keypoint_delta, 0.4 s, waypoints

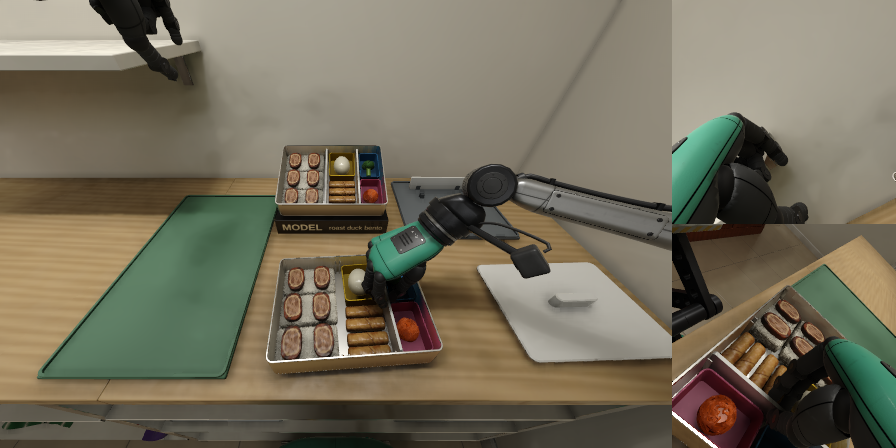R 85 347 199, -3 100 -4, -97 -4 -23, 3, tips 15 36 125, 23 55 126, 6 52 126, -10 42 58, -22 42 52. L -220 34 379, -1 81 59, 1 59 -81, 26, tips 15 -19 125, 15 -75 125, 7 -43 74, -10 -41 66, -21 -39 60. Base. Head 0 34. Camera 399, 0 67 74, 100 0 0

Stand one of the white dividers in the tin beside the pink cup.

R500499500512501503488500497t500495500i500506500m500509500r500499502l501498501 L500500500499503496499498503t500500500i500500500m500500500r500500499l500500500 B500501500 E504496
